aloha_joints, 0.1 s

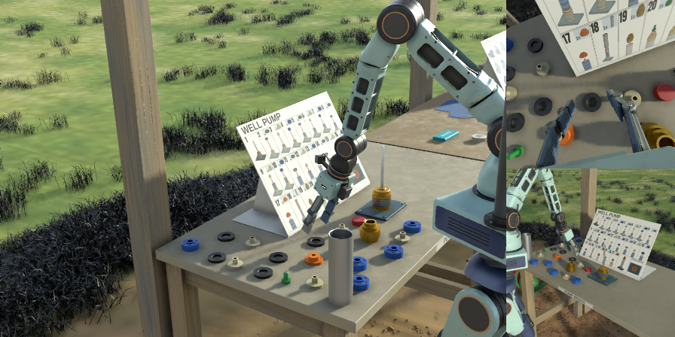R joints -40 40 -10 124 10 -8 8, 472 230 870, 40 11 -91, 27 -96 1, 74. Torso joints 424. Base. Camera -872 1195 1656, 81 -46 -35, -51 -86 -4
[-0.695, 0.706, -0.171, 2.167, 0.171, -0.132, 0.136, 0.53, 0.424, 0.000, 0.000, 0.000]

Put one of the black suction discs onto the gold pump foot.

[-0.692, 0.723, -0.166, 2.160, 0.171, -0.142, 0.138, 0.53, 0.424, 0.000, 0.000, 0.000]
